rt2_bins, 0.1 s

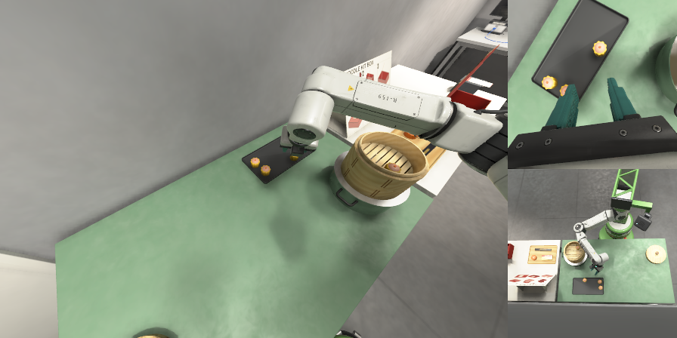R 820 -116 179, 41 -28 -87, -57 -82 0, 45. Base. Head -24 52. Camera 511 165 577, 56 -25 -79, -41 -91 0

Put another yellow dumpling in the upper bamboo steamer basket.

0 137 138 115 127 126 128 132 128 128 128 128 128
